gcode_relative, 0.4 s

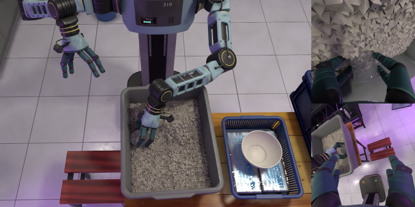R 444 -271 1131, 53 17 -83, -22 -92 -33, 112, tips 19 -66 131, 19 66 131, -19 66 131, -19 -66 131. L 605 -74 914, 46 -33 -82, 89 15 44, 50, tips 19 29 131, 19 -37 131, -19 -29 131, -19 39 131. Camera 1027 -25 1921, -50 1 -87, 1 100 0

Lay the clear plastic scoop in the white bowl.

T1 G91 G1 X0.0 Y0.0 Z0.0 A0.0 B0.0 C0.0 S111.3
T2 G91 G1 X0.1 Y1.0 Z22.4 A0.0 B0.0 C0.0 S35.0
